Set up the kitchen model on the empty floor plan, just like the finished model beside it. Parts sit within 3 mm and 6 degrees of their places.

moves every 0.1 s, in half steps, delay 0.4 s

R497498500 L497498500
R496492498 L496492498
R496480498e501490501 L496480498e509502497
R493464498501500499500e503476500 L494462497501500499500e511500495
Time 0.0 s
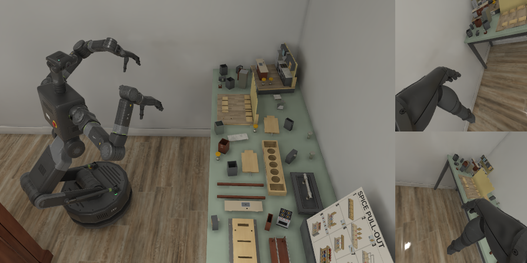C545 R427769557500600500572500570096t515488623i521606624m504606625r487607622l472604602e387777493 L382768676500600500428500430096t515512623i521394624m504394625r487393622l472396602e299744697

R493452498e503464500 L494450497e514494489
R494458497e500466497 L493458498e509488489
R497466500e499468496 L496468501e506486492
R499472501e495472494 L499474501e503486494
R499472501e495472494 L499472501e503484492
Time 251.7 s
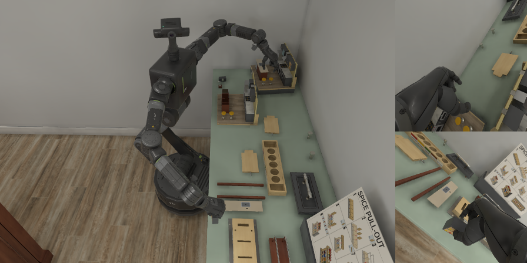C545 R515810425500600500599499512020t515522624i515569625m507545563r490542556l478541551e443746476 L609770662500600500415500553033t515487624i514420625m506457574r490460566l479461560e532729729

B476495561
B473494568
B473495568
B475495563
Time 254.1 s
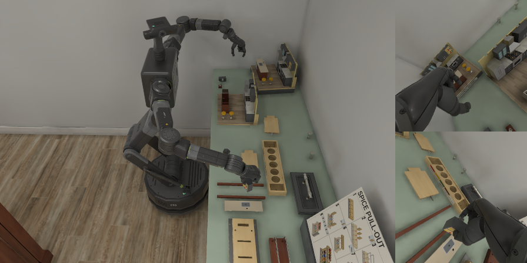C545 R557804469501600498592500540020t515522624i515569625m507545562r490542556l478542551e462742476 L563770710500600500402500521033t515487624i514420625m506457574r490460566l479461560e468729747

R519468634494512500500t500517496e549494511
R519472636494512500500e567496519
R519470634493514498500e574494523
R517470635493514498500
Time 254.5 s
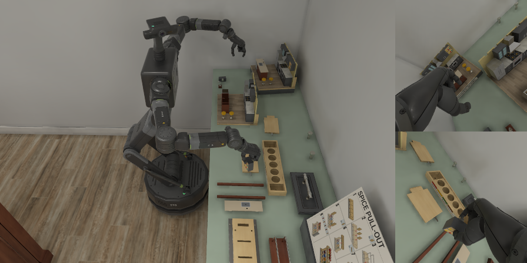C545 R560794494503600492594500533020t515522624i515569625m507545562r490542556l478542551e461740476 L563770710500600500402500521033t515487624i514420625m506457574r490460566l479461560e469729747

R518470632492512500500
R517470635492512500500
R519470634493512498500e608486568
R518470632493512498500
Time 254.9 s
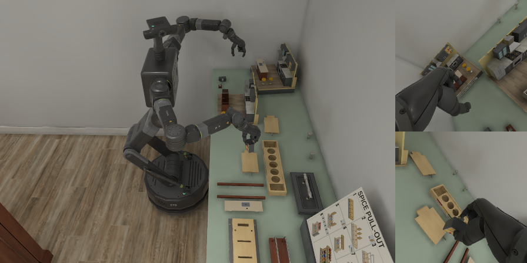C545 R564789517502599488596501526020t514522624i515569625m507545562r490542556l478542551e473740479 L563770710500600500402500521033t515487624i514420625m506457574r490460566l479461560e469729747

R516472633493512501500
R516472633493514501500
R518474632492514500500
R516480633492512500500e581478630
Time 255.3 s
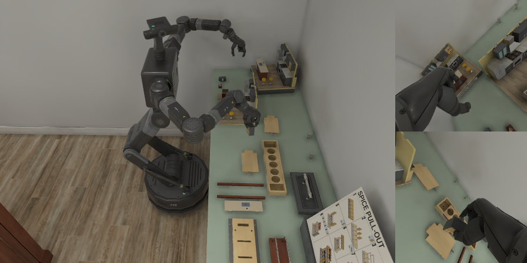C545 R567783543502598482598501518020t514522624i515569625m507545562r490542556l478542551e493738490 L563770710500600500402500521033t515487624i514420625m506457574r490460566l479461560e469729747

R516486633493512498500e568478636
R516494631493512498500e554484639
R516502628493510501500t502517496e543492644
R517510611494508500500
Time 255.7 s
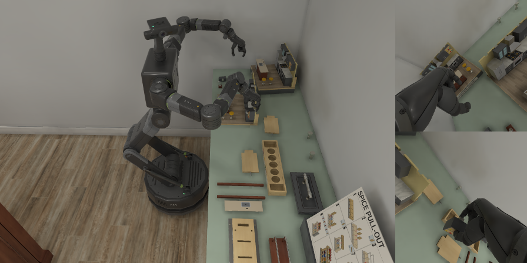C545 R571778570500597477600502509020t514522624i515569625m507545562r490542556l478542551e513735510 L564770710500600500402500521033t515487624i514420625m506457574r490460566l479461560e469730747

R519518587496508498500
R520526550
R516526520
R510518502
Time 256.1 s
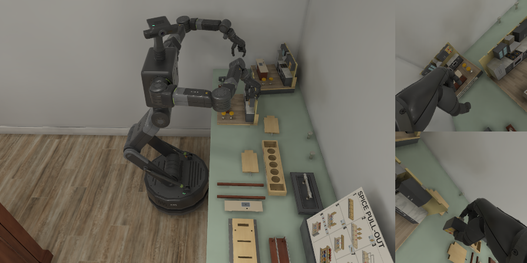C545 R575776600497596471600503499020t514522624i515569625m507545562r490542556l478542551e525732538 L564770710500600500402500521033t515487624i514420625m506457574r490460566l479461560e469729747

R503508500
hold
hold
R499498499
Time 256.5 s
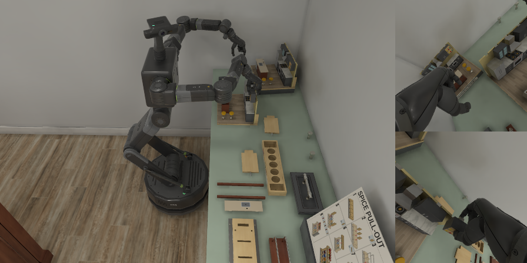C545 R579781612496595469600502495020t514522624i515569625m507545562r490542556l478542551e527734553 L564770710500600499402500521033t515487624i514420625m506457574r490460566l479461560e469729747

hold
hold
hold
hold
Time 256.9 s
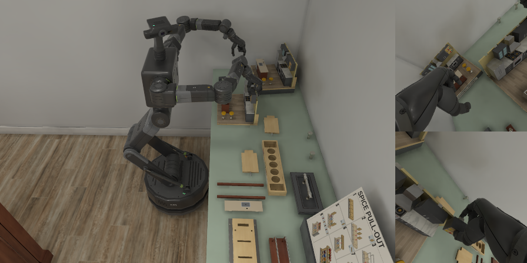C545 R580782612497595469600502496020t514522624i515569625m507545562r490542556l478542551e527735554 L564770710500600500402500521033t515487624i514420625m506457574r490460566l479461560e469729747

hold
R496498496
R495498494
hold
R497496497
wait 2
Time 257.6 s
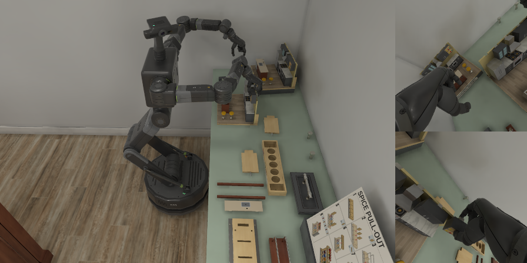C545 R580783612497595470600502496020t514522624i515569625m507545562r490542556l478542551e527735554 L564770710500600499402500521033t515487624i514420625m506457574r490460566l479461560e469729747

R503504500501500501500
R507512502
R506518500
R500520500t503517496
R497518500
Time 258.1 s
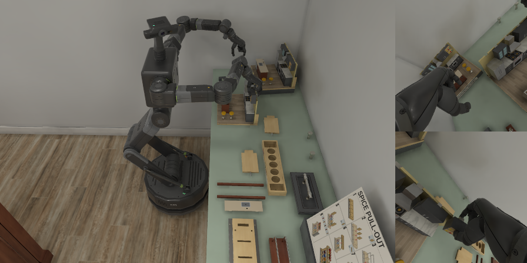C545 R580782612497595470600502496020t514522624i515569625m507545562r490542556l478542551e527735553 L564770710500600499402500521033t515487624i514420625m506457574r490460566l479461560e469729747

R496514501
R497508506
R498504510503500500500
R497502506514500500500
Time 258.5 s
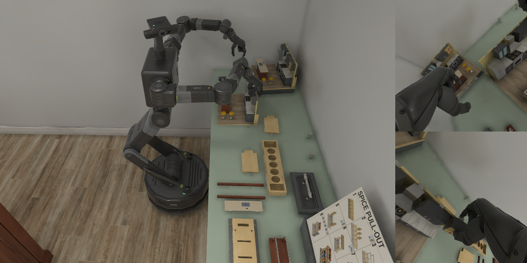C545 R581785612496595470600503496020t514522624i515569625m507545562r490542556l478542551e527737554 L564770710500600499402500521033t515487624i514420625m506457574r490460566l479461560e469729747

R497500497527502499500
R497502491537502498500e496516443
R497504489537500498500
R496506490531500498500
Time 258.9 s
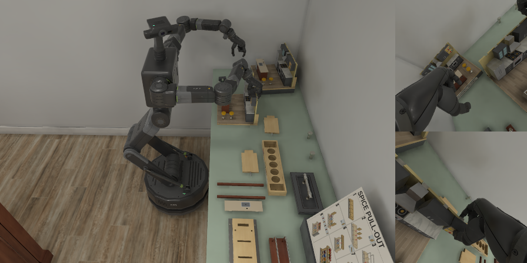C545 R581788614496595470600503496020t515522624i515569625m507545562r490542556l478542551e527738555 L564770710500600500402500521033t515487624i514420625m506457574r490460566l479461560e469729747

R497506491521500499500
R497504494513500499500
R497500497506500500500
hold
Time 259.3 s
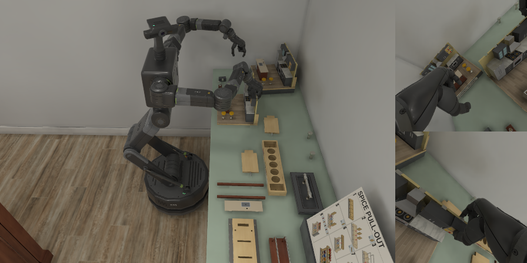C545 R581789613497600491600503495020t515522624i515569625m507545562r490542556l478542551e526742545 L564770710500600499402500521033t515487624i514420625m506457574r490460566l479461560e469729747

hold
Rt501513497i502487497 L490508504500510500500
R497496497t500504499i501496499 L480520511500524500500
Rt500499500i500501500 L468540522500540500500
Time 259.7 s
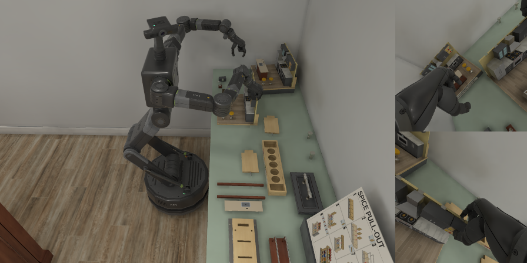C545 R581791613497600501600503496020t515522624i515569625m507545562r490542556l478542551e525745540 L564770710500600499402500521033t515487624i514420625m506457574r490460566l479461560e468729747

Rt500499500i500501500 L462554527500550500500
R499494499t500498500i500501500 L457572533500560500500
R499488499t500498500i500502500 L452580534499564499500
R499468499t500495500i500505500m500500502r500499501l500499501 L452586534500566497500
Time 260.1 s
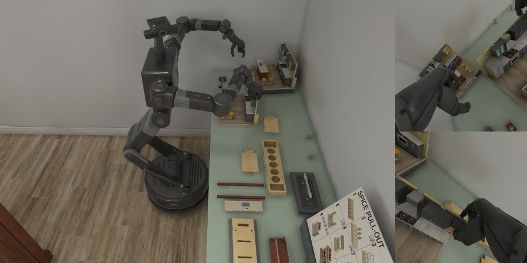C545 R581790613497600501600503496021t515522624i515570625m507545562r490542556l478542551e525744540 L562772711500600500404500528033t515487624i514420625m506457574r490460566l479461560e467730747

R495448491t500496500i500505500m500499506r500497503l500500503 L454588536501564499500
R483436458500498500500m500498507r500498506l500499503 L455590534501564499500
R470438419500496500500m500499507l501497504e480470420 L454590533500564500500
R462446387500494500500m500500505r500500503l501498504e465474390 L457586527501558499500
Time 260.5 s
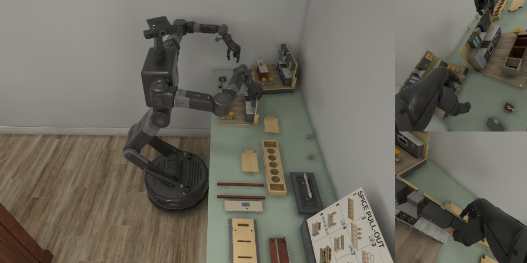C545 R581790613497600501600503496024t515520624i515572625m507545562r490542556l478542551e525744540 L555783717499600500418500557033t515487624i514420625m506457574r490460566l479461560e461735749

R454454376500492500500m500501504r500500502l501499503e452480383 L461582526501552499500
R451462370499492499500r500500502e441492382 L467574523500546500500
R450468371499492499500r500500502l500500502e428494383 L474560519500536500500
R451474370500492500500r500500502e418494390 L480544514501526499500
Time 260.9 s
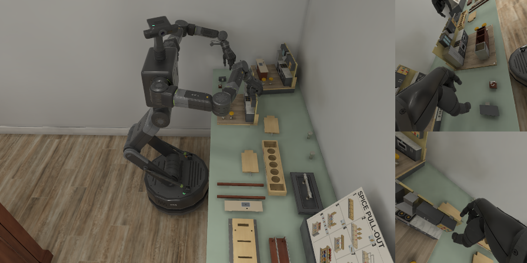C545 R578779606497600501600503497029t515516624i515577625m507543570r490540561l478540555e523739532 L545804725500600499455500589033t515487624i514420625m506457574r490460566l479461560e463736748

R450476368500492500500 L486530508501518499500e514514495
R450476368500492500500r500500501 L493514504
R449480367500492500500 L496506501500504500500
R450488368500492500500
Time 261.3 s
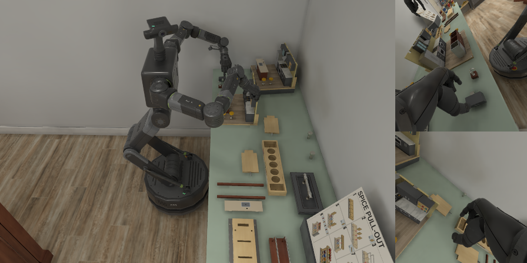C545 R569771581499600501600501502030t515516624i515577625m507544574r490540564l479539558e512737509 L539819730499600499485501599033t515487624i514420625m506457574r490460566l479461560e471738747

R451500373500492500500
R458510386500494500500
R465516401499494501500
R474514426
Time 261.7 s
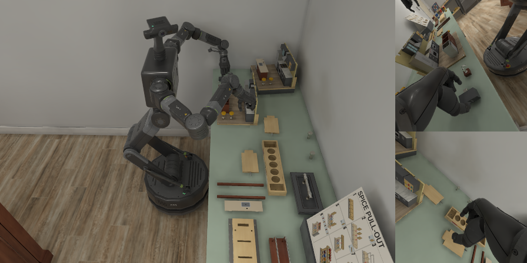C545 R560767555499600501600501508030t515516624i515577625m507544574r490540566l479539559e492736489 L537824731500600499493501600033t515487624i514420625m506457574r490460566l479461560e473740746

R482512449500498500500
R491506473
hold
hold
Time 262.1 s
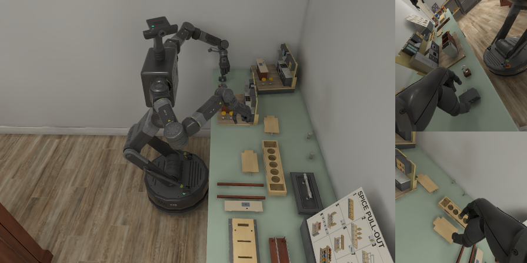C545 R552768535500600501599500512030t515516624i515577625m507544574r490540566l479539559e470737478 L537824731500600499493501600033t515487624i514420625m506457574r490460566l479461560e473740746

hold
hold
hold
R503500500 L501500501
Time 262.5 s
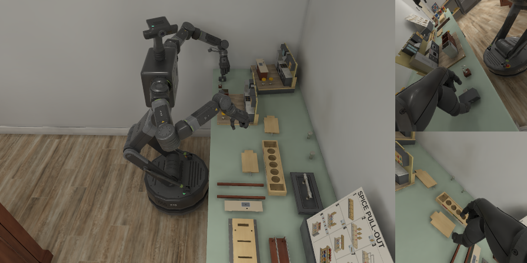C545 R549770526500600500599500514030t515516624i515577625m507544574r490540566l479539559e463738476 L537824731500600500493500600033t515487624i514420625m506457574r490460566l479461560e473740746

hold
hold
hold
hold
L501514499
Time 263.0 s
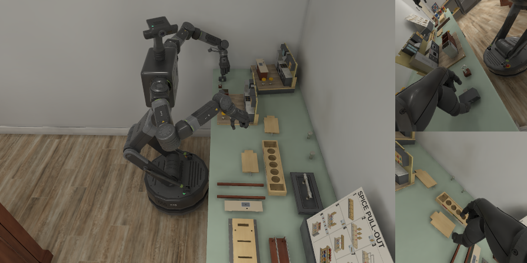C545 R549770526499600500599500513030t515516624i515577625m507544574r490540566l479539559e463738476 L537824731500600500493500600033t515487624i514420625m506457574r490460566l479461560e473740746

L504530499t500497500i501503500
L504538499t500492500i501508500
L504532499t500495500i500506500
L501520499t500495500i500505500l500500499
L500506500501500499500t500499500i500501500l500501500
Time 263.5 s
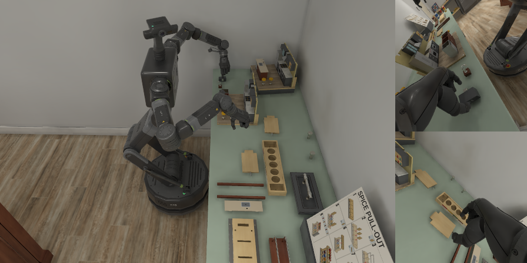C545 R549770526499600500599501513030t515516624i515577625m507544574r490540566l479539559e463738476 L537824731500600499493501600033t515487624i514420625m506457574r490460566l479461560e474740746

Lt500497500i500505500
Lt500496500
Lt500496500
Lt500495499i500504499l500499500
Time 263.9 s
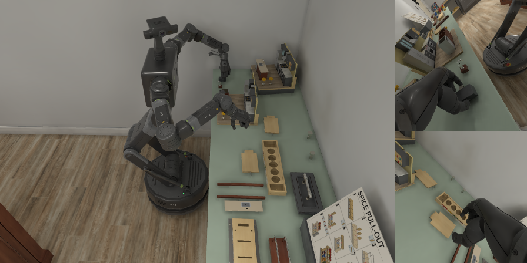C545 R549770526499600500599501513030t515516624i515577625m507544574r490540566l479539559e463738476 L538832731500600499493501600024t515481624i515427625m506457574r490460566l479461559e477743744

Lt501489498i502511498m500500497r500500498l501499498
Lt501483496i502517495r500500497
Lm500500497l501500497
L502486496t501482496i502518495m500500497r500500497
L504462493500496500500i502517496m500500497r500500497l500500498
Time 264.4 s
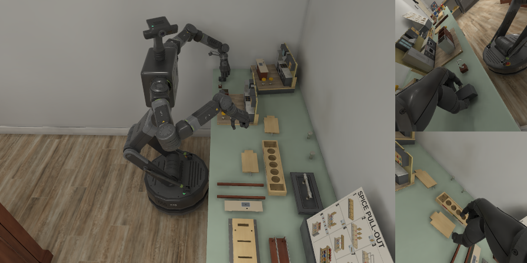C545 R549770526499600500599500513030t515516624i515577625m507544574r490540566l479539559e463738476 L538832731500600500493500600021t515479624i515429626m506457574r490460566l478461560e477743744

L515434478500486497500m500500497l500500498
L528414457502470493500m500500497r500500497l500500498
L541404436505456490500
L550402425506446489500m500500497r499499497l500499498
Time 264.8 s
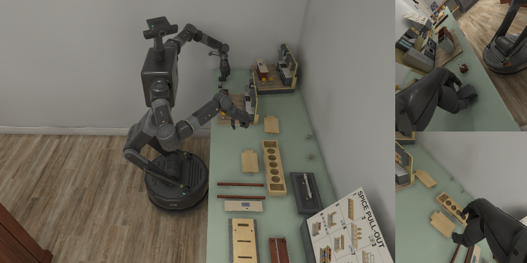C545 R549770526499600500599501513030t515516624i515577625m507544574r490540566l479539559e463738476 L538831731500600500493500600019t515478624i515431625m507456570r490460562l479461556e477742745

L555408418506444489500
L558418415506442489500
L556426417506442489500m500499498r500499499l500499498
Re501500499 L555430418507442490500e531476492
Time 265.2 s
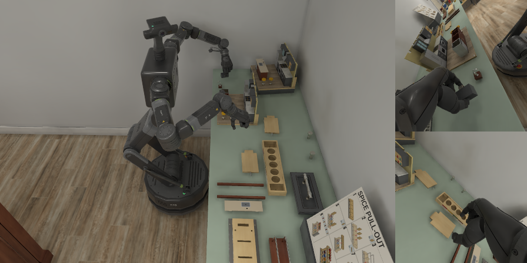C545 R549770526499600500599501513030t515516624i515577625m507544574r490540566l479539559e463738476 L543816724504600502476499597019t515478624i514430625m507456566r491460559l479461554e468739747

L555430418509442492500
L558430415510442493500m500499500r500499499
L559432417510442493500
L563436413513438493500
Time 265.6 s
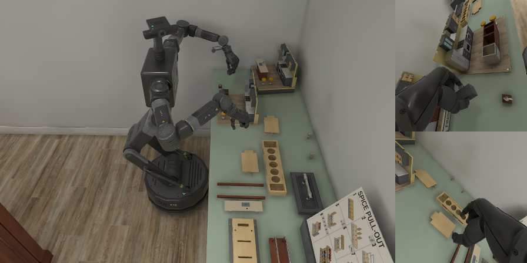C545 R549770526499600500599500513030t515516624i515577625m507544574r490540566l479539559e463738476 L554800708509599510441498581019t515478624i514430625m507456564r490459557l478459552e466736748

L568444406513432493500e631438417
L566468413513438496500
L561490425511448497500
L544512453507468499500
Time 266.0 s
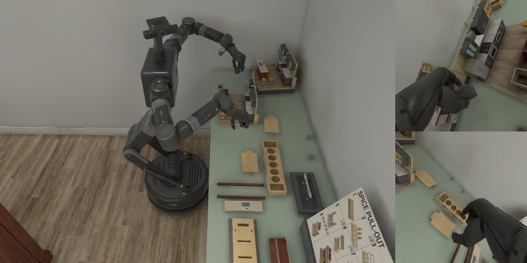C545 R549770526499600500599501513030t515516624i515577625m507544574r490540566l479539559e463738476 L564788694509598518418497557020t515478624i514431625m507455563r490458556l478459551e480729743

L528522477
L511520497500496500500
L503512503
hold
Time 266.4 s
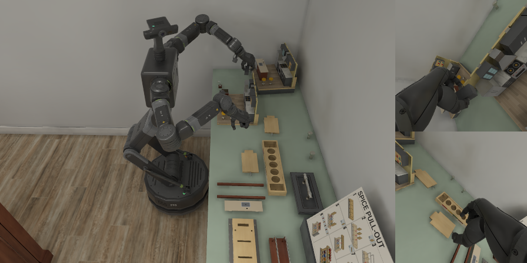C545 R549770526499600500599501513030t515516624i515577625m507544574r490540566l479539559e463738476 L577779677502595530402496518020t515478624i514431625m507455563r490458556l478459551e504719726

L500500500
hold
hold
hold
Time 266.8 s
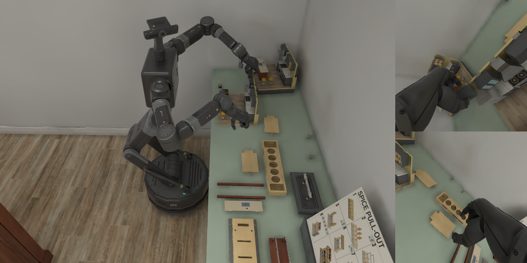C545 R549770526499600500599501513030t515516624i515577625m507544574r490540566l479539559e463738476 L582783673499595532400496507020t515478624i514430625m507455563r490458556l478459551e509720720

hold
hold
L497498503
L496498504
hold
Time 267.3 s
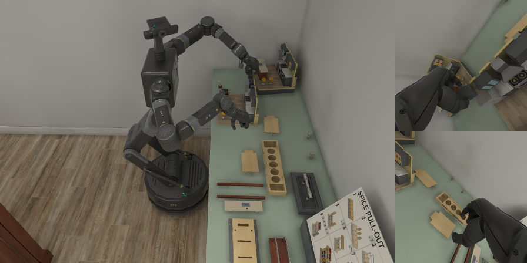C545 R549770526499600500599501513030t515516624i515577625m507544574r490540566l479539559e463738476 L582783672499595532400496508020t515478624i514430625m507455563r490458556l478459551e510721720

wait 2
L506502500499500499500
L511506500
L511514500t500482496r500499500l500499500
L504518502
L497518500
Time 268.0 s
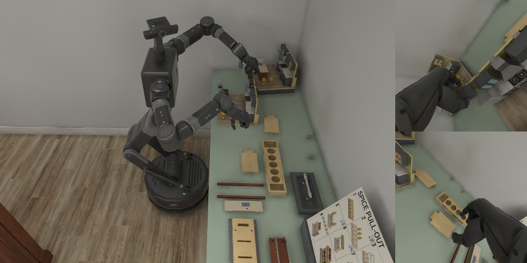C545 R549770526499600500599501513030t515516624i515577625m507544574r490540566l479539559e463738476 L582783673499595532400496508020t515478624i514430625m507455563r490458556l478459551e509721721

L496516498
L497510494
L499504490497500500500
L499502493486500500500
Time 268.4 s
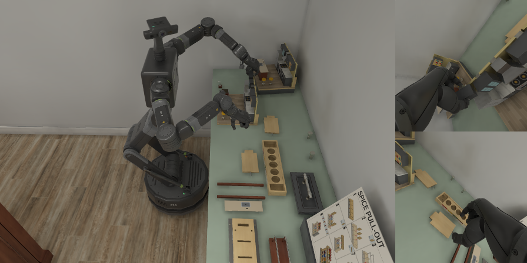C545 R549770526499600500599501513030t515516624i515577625m507544574r490540566l479539559e463738476 L584785673499595531400497508020t515478624i514431625m507455563r490457556l478458551e510722720

L497502500473500501500
L498502507463500502500e469516537
L498504510463500502500
L498506510469500502500
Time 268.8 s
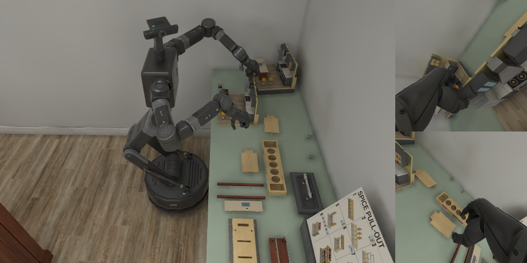C545 R549770526499600500599501513030t515516624i515577625m507544574r490540566l479539559e463738476 L584788672499595531400497508020t514478624i514431625m507455563r490457556l478458551e511723719

L498508507479500501500
L500506506487500501500
hold
hold
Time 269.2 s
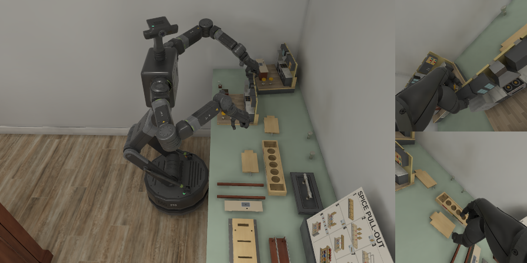C545 R549770526499600500599501513030t515516624i515577625m507544574r490540566l479539559e463738476 L584789672498599513400497508020t514478624i514430625m507455563r490457556l478458551e506726725

hold
hold
hold
Rt500497501i501505501m499500505
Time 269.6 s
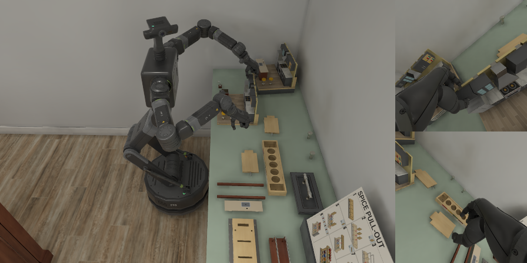C545 R549770526499600500599501513030t515516624i515577625m507544574r490540566l479539559e463738476 L584791672498600500400498508020t514478624i514431625m507455563r490457556l478458551e504728728

Rt500489502i503514502m499503522
Rt500480500i505522500m498525542
Rt500477498i506520498m500549542
Rt500483497i506514497m500556526
Rm502535507
Rm501518500
